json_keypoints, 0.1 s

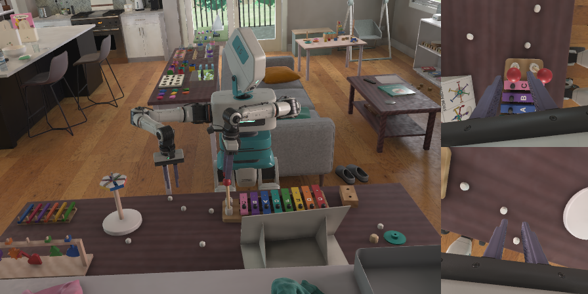R 440 -349 889, 0 0 -100, 19 -98 0, 29. L 507 -96 976, 2 -14 -99, -99 -16 0, 50. Base. Camera 1961 -49 1830, -89 -4 -45, -1 100 -7
{"right": {"points": [439.9, -349.3, 1008.8, 435.5, -325.4, 888.7, 445.0, -373.5, 888.8]}, "left": {"points": [504.2, -78.8, 1094.5, 472.5, -101.2, 975.7, 541.8, -89.9, 975.8]}, "base": [0.0, 0.0, 0.000]}

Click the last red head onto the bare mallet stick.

{"right": {"points": [439.8, -349.4, 1008.7, 435.4, -325.5, 888.6, 444.9, -373.5, 888.7]}, "left": {"points": [490.8, -69.1, 1132.5, 459.2, -91.4, 1013.7, 528.5, -80.2, 1013.8]}}
